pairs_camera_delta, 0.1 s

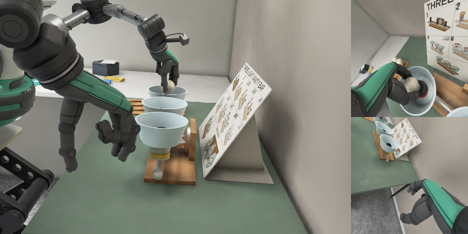R -113 56 548, -5 96 29, 75 -15 64, 62, tips 14 8 124, 23 85 125, 6 85 126, -10 40 66, -22 39 60. L -26 -100 1255, -8 95 30, -44 24 -86, 32, tips 21 -21 124, 23 -69 125, 6 -67 124, -10 -40 59, -21 -40 54. Base. Camera 457, 6 -95 -30

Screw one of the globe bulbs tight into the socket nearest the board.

R: position x=+0 y=+0 z=+0 grip=+1 thumb thumb_x=+0 thumb_y=+0 thumb_z=+0 index index_x=+0 index_y=+0 index_z=+0 middle middle_x=+0 middle_y=+0 middle_z=+0 ring ring_x=+0 ring_y=+0 ring_z=-1 little little_x=+1 little_y=+0 little_z=+0 | L: position x=+0 y=-2 z=-1 rotation rx=-1.5 ry=+15.3 rz=+4.4 grip=-16 thumb thumb_x=-8 thumb_y=-23 thumb_z=-6 index index_x=-1 index_y=+13 index_z=-3 middle middle_x=+1 middle_y=+10 middle_z=-4 ring ring_x=+0 ring_y=+0 ring_z=-1 little little_x=+0 little_y=+0 little_z=-1 | base forward=+0 left=+0 turn_left=+0.0
